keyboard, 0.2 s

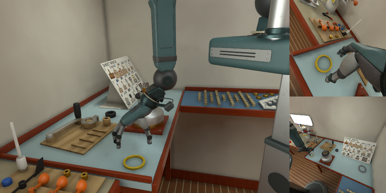R -50 343 582, 1 100 1, -99 1 -12, 88, tips 15 -5 124, 21 98 125, 4 98 125. Base. Camera 408, -1 30 95, 100 4 0

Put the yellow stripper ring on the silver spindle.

> f8 s15 q2
